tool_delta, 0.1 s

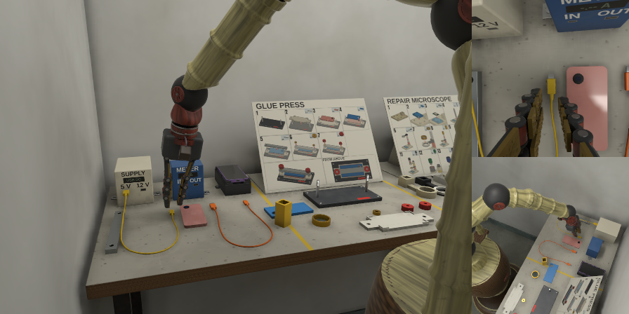R -160 339 803, -20 97 14, 95 16 27, 20. Camera 1235, 0 28 96, 100 0 0

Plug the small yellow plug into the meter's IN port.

R505498509487485500498
